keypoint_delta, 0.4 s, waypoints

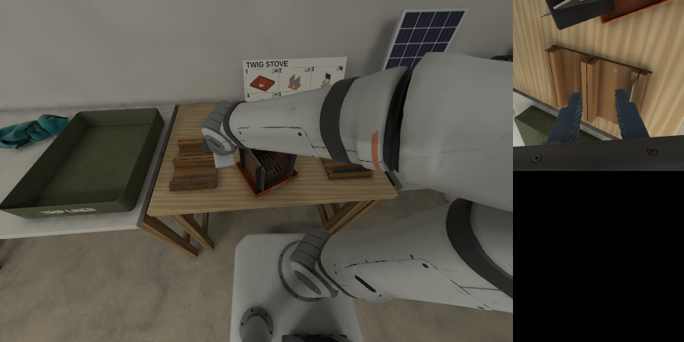R -112 397 347, -26 85 45, 18 51 -84, 34. Base. Camera 564, 0 81 58, 100 0 0

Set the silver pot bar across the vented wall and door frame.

R452554535443518422432481407 B500500500
